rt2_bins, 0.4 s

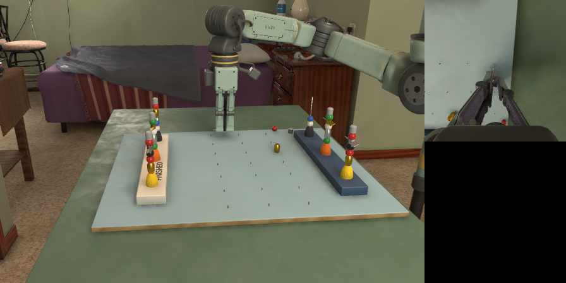R 672 -125 42, 0 0 -100, 0 -100 0, 9. Base. Camera 774 783 355, -7 -93 -37, -100 8 0

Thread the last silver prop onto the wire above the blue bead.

0 102 137 156 128 127 77 238 128 128 128
